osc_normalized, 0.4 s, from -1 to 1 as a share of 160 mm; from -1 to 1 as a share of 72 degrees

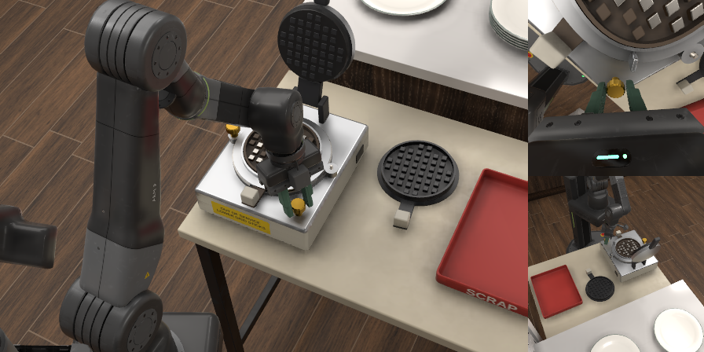R 367 -267 866, -15 -10 -98, 55 -84 0, 32. Base. Camera -493 -367 2047, 61 11 -78, 6 -99 -9

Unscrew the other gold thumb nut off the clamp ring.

[0.001, 0.002, 0.052, -0.001, -0.005, -0.014, 0.17, 0.000, 0.000, 0.000]
